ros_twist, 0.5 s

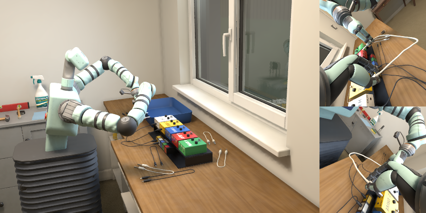R 459 -138 198, 0 0 -100, -10 99 0, 6, tips 12 28 106, 20 45 106, 6 49 106. L 487 -3 178, 0 0 -100, -25 97 0, 7, tips 13 -28 104, 21 -45 105, 6 -49 105. Base. Camera 52 -1932 804, 27 92 -29, 95 -29 -5

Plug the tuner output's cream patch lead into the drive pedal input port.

right_twist: {linear: {x: 0.090, y: 0.109, z: -0.163}, angular: {x: -0.01, y: -0.04, z: -0.02}}
right_gripper: {position: 0.000}
right_thumb: {thumb_x: 0.000, thumb_y: 0.000, thumb_z: 0.000}
right_index: {index_x: 0.000, index_y: 0.000, index_z: 0.000}
right_middle: {middle_x: 0.000, middle_y: 0.000, middle_z: 0.000}
left_twist: {linear: {x: 0.006, y: 0.027, z: 0.062}, angular: {x: -0.01, y: 0.01, z: -1.06}}
left_gripper: {position: 0.000}
left_thumb: {thumb_x: 0.000, thumb_y: 0.000, thumb_z: 0.000}
left_index: {index_x: 0.000, index_y: 0.000, index_z: 0.000}
left_middle: {middle_x: 0.000, middle_y: 0.000, middle_z: 0.000}
cmd_vel: {linear: {x: 0.000, y: 0.000}, angular: {z: 0.000}}
